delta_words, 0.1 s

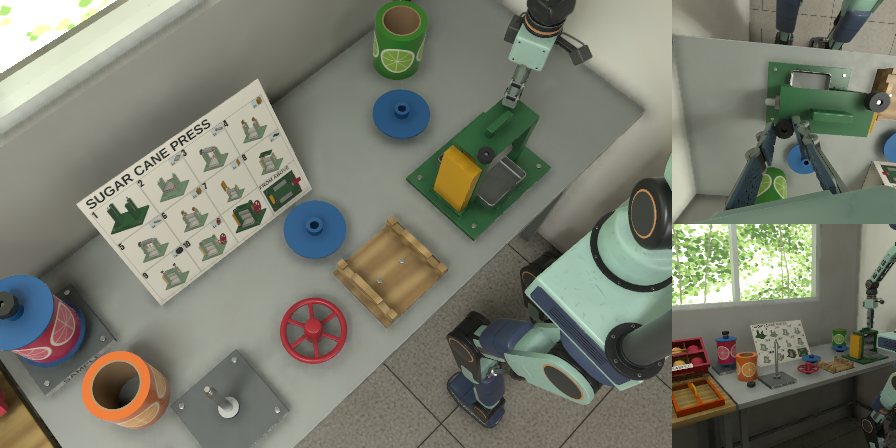R 339 986 719, 0 100 -1, -46 -1 -89, 30. Base. Camera 1982, 0 91 41, 100 1 0

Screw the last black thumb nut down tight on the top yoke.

R left 1 down 1 away 1 tipaway 1 cw 26 close 8 B500500500
